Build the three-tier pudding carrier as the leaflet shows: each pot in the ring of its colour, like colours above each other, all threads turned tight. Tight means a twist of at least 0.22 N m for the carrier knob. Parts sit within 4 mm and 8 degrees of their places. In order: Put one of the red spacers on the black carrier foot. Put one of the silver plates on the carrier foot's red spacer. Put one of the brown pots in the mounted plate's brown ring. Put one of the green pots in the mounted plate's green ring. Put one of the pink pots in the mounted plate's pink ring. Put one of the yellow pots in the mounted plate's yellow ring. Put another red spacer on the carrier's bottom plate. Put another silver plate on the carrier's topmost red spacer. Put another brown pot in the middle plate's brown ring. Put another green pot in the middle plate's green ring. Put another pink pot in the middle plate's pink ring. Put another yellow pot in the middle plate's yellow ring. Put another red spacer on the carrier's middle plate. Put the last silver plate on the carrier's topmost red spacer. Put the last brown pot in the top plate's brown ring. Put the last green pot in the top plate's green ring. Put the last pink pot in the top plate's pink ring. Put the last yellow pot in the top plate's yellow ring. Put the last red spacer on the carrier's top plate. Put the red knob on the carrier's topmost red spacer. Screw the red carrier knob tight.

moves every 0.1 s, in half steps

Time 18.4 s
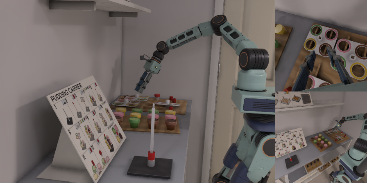C512 R505596720453586478458500591042e616501713

R493504609499504506500
R493504601499504506500
R495504589499504504500
R496502564
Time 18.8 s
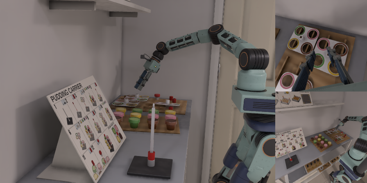C512 R504597743450583478460500592042e613514717

R495502540500502502500
R498500519
hold
hold
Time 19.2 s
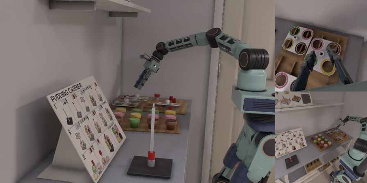C512 R504598748449583478461500592042e611517718

hold
R497514494
R494530491500502500500
R494544491e501526506
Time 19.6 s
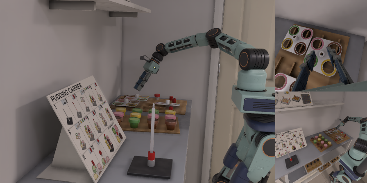C512 R503601747449583478461500592042e611518718

R497548494
R500542498
R500528500
R500514500
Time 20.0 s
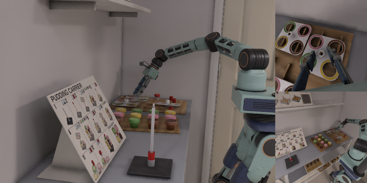C512 R503609746448583479462500592042e611524719

hold
hold
R500498500500500500471
hold
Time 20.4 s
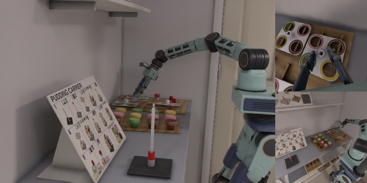C512 R503610746448583479462500592039e611524719

hold
hold
hold
hold
R500496500
